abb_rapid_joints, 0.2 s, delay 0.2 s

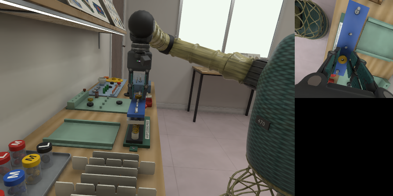R joints 105 47 92 120 -75 -96 -12, 600 -127 137, -1 -1 -100, 100 -7 -1, 30. Torso joints 446. Base. Camera 616 493 315, -8 -95 -30, -100 6 7
MoveAbsJ [104.7,46.7,91.7,120.3,-74.6,-96.1,-11.7], vmax, fine, tool0;
g_MoveTo 30.1;
Set_torso [445.8];
Set_base [0.0,0.0,0.0];

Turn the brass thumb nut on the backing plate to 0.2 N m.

MoveAbsJ [105.3,47.0,91.6,122.1,-74.5,-95.4,-9.9], vmax, fine, tool0;
g_MoveTo 27.9;
Set_base [0.2,0.0,0.0];
